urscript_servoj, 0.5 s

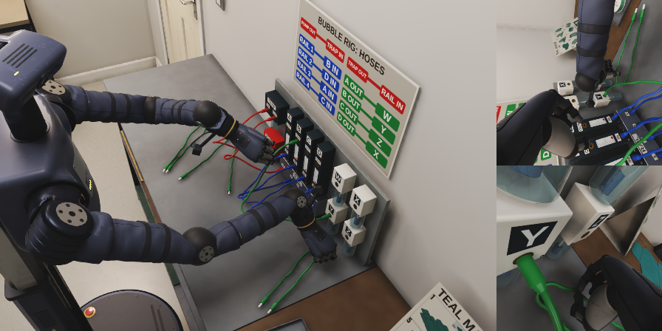R joints 51 1 -26 39 -16 -80 81, 701 -238 27, 0 -1 -100, 48 -88 0, 0, tips 18 37 107, 19 53 108, 7 45 63, -10 43 56, -22 41 51. L joints 58 17 -54 104 31 -70 -28, 611 -22 286, 72 15 -68, -21 98 0, 11, tips 15 -28 124, 15 -66 125, 6 -43 74, -10 -40 66, -21 -39 59. Torso joints 790. Base. Camera 230 -844 1157, 26 66 -71, 93 -36 0
servoj([0.8906, 0.0236, -0.4468, 0.6819, -0.2839, -1.3890, 1.4054]) # right
rq_move(255) # right
set_thumb([0.018, 0.037, 0.107]) # right
set_index([0.019, 0.053, 0.108]) # right
set_middle([0.007, 0.045, 0.063]) # right
set_ring([-0.010, 0.043, 0.056]) # right
set_little([-0.022, 0.041, 0.051]) # right
servoj([1.0093, 0.2985, -0.9481, 1.8124, 0.5379, -1.2258, -0.4845]) # left
rq_move(225) # left
set_thumb([0.015, -0.028, 0.124]) # left
set_index([0.015, -0.066, 0.125]) # left
set_middle([0.006, -0.043, 0.074]) # left
set_ring([-0.010, -0.040, 0.066]) # left
set_little([-0.021, -0.039, 0.059]) # left
set_torso([0.790])
set_base([0.000, 0.000, 0.0000])

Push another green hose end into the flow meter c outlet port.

servoj([0.8181, 0.0900, -0.4786, 0.8797, -0.2369, -1.4905, 1.3840]) # right
rq_move(242) # right
set_thumb([0.018, 0.031, 0.107]) # right
set_index([0.018, 0.062, 0.107]) # right
set_middle([0.006, 0.044, 0.070]) # right
set_ring([-0.010, 0.041, 0.063]) # right
set_little([-0.021, 0.039, 0.057]) # right
servoj([1.0077, 0.2999, -0.9480, 1.8117, 0.5381, -1.2233, -0.4854]) # left
set_thumb([0.015, -0.028, 0.125]) # left
set_middle([0.006, -0.044, 0.074]) # left
set_little([-0.022, -0.040, 0.058]) # left
set_base([0.000, 0.000, -0.0001])
